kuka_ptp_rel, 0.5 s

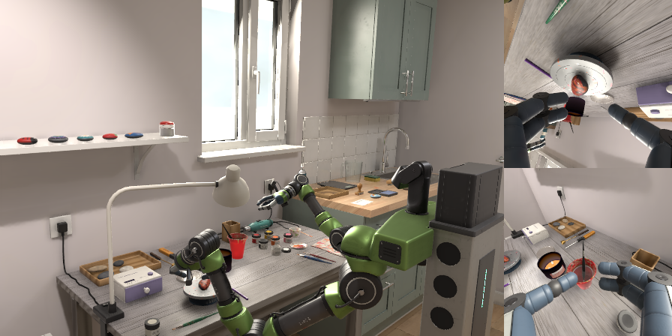R joints 5 73 57 79 -109 55, 813 -83 977, 58 68 -46, 76 -65 0, 26, tips 0 -22 130, 12 21 131, -12 21 131. L joints 35 47 110 26 -109 -134, 608 426 866, 42 -52 -74, 71 70 -9, 52, tips 0 35 132, 12 -34 133, -12 -34 133. Torso joints 224. Camera -515 1235 1490, 71 -68 -17, -69 -72 2

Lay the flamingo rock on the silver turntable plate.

R: PTP_REL {A1 -0.01, A2 0.03, A3 -0.09, A4 -0.02, A5 0.01, A6 -0.05}
R: GRIP(26.2)
L: PTP_REL {A1 2.96, A2 1.05, A3 -1.32, A4 3.11, A5 0.05, A6 -0.15}
L: GRIP(52.6)
